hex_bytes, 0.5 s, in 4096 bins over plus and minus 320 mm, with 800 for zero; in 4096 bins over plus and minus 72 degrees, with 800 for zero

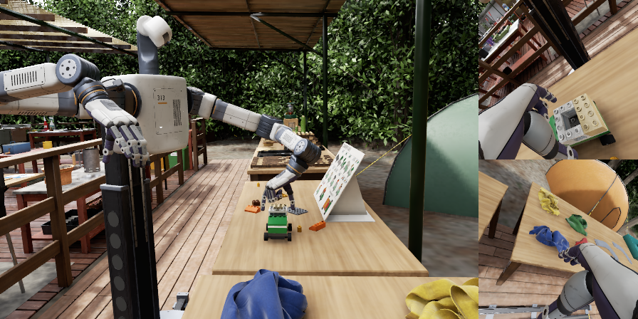R -259 112 803, 0 100 0, 88 0 -47, 96, tips 15 -12 123, 21 106 124, 4 106 125, -13 107 122, -28 104 102. L 121 363 1242, 0 100 1, 100 0 -4, 63, tips 15 6 124, 14 -99 125, 6 -44 67, -10 -41 58, -22 -40 53. Base. Camera 468, -1 15 99, 100 4 0

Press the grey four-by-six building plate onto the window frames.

80080080080080080000080080080080080080080080080080080080080080080093086878582985E3F73F87FE7FA80680080080080080481E8018048267FD7FF80F800800800
